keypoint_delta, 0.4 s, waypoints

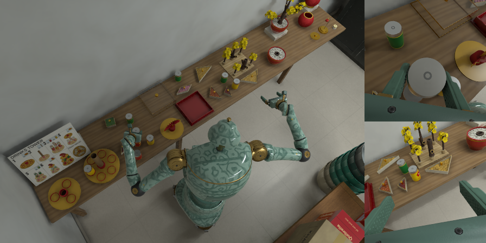R 663 1626 958, -24 54 81, 96 0 29, 110. L -250 1752 730, 12 73 67, 98 1 -19, 53. Base. Camera 1942, 3 91 42, 100 -4 0

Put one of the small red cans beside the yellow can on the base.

R500500500 L437502369458501518471501487 B500500500
